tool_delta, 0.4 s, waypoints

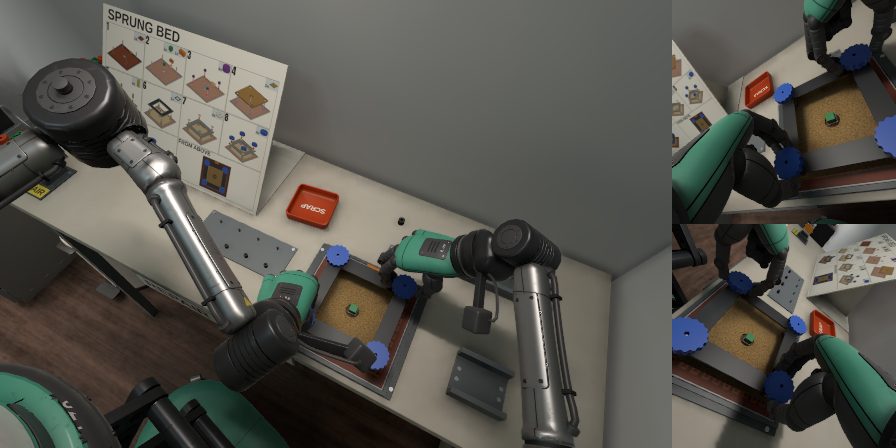R 139 547 247, 0 100 0, -87 0 50, 36, tips 15 21 124, 24 72 125, 6 72 125, -10 40 64, -21 39 57. L -30 546 191, 0 100 0, -16 0 -99, 35, tips 15 -21 124, 24 -71 126, 6 -71 125, -10 -40 63, -21 -39 58. Base. Camera 603, 3 83 56, 100 -4 0

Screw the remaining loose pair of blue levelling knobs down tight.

R500500499501500565485t501511498i499493499m500494499r500500496l500500497 L500500500500501565485t501490498i499507498m500506498r500500495l501499497 B500500500
